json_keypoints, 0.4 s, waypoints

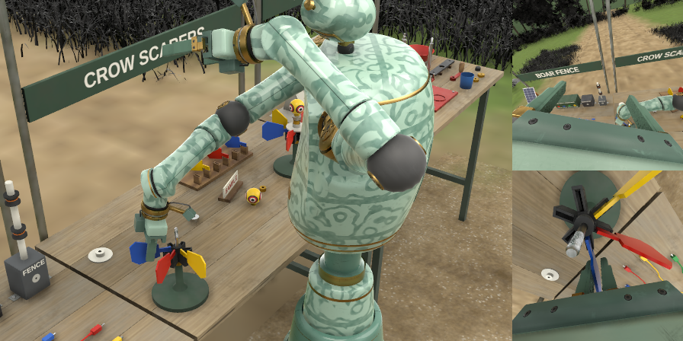R 494 95 144, 17 3 -98, -30 95 -2, 13. L 348 257 736, 84 -45 -32, -55 -73 -42, 110. Base. Camera 197 1505 1221, 2 -86 -51, -100 -2 0
{"right": {"points": [473.5, 91.6, 262.3, 498.9, 79.4, 144.5, 489.1, 110.9, 143.7]}, "left": {"points": [247.4, 310.4, 773.8, 312.4, 209.7, 708.5, 383.3, 304.1, 762.8]}, "base": [0.0, 0.0, 0.000]}

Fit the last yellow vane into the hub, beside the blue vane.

{"right": {"points": [469.0, 99.2, 262.6, 496.2, 92.5, 144.8, 480.8, 121.6, 144.2]}, "base": [0.1, 0.0, 0.000]}
